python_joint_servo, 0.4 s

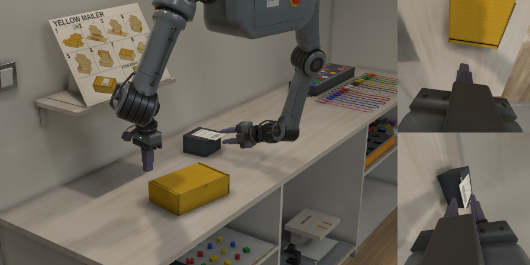R joints 5 25 -74 36 56 20 -21, 412 -298 85, 94 23 -26, 25 6 97, 32. L joints -5 32 -29 104 -72 -64 13, 262 210 156, 0 0 -100, -100 6 0, 0. Torso joints 668. Base. Camera -1198 1359 969, 68 -64 -35, -69 -73 -1
right.servo_j([0.095, 0.431, -1.297, 0.635, 0.981, 0.352, -0.364])
right.gripper.move(0.032)
left.servo_j([-0.095, 0.562, -0.513, 1.807, -1.253, -1.118, 0.220])
left.gripper.move(0.000)
torso.move(0.668)
base.move(0.000, 0.000, 0.000)

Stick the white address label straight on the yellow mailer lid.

right.servo_j([0.129, 0.390, -1.276, 0.575, 0.944, 0.372, -0.364])
